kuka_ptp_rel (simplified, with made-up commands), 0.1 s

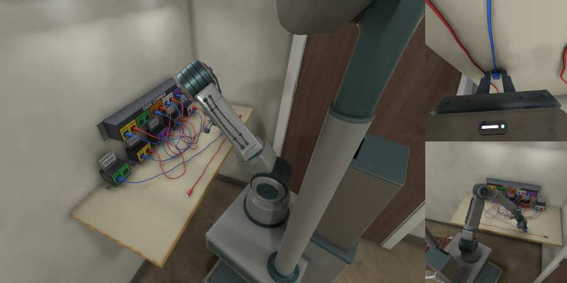R joints -14 41 -48 116 7 19 57, 476 -295 15, 3 -50 -86, 100 7 0, 25. Torso joints 472. Base. Camera -93 442 676, 52 -58 -62, -77 -64 -4

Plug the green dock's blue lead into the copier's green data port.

PTP_REL {A1 0.13, A2 -0.01, A3 0.10, A4 -0.11, A5 0.01, A6 0.19, A7 -0.08}
GRIP(0.0)
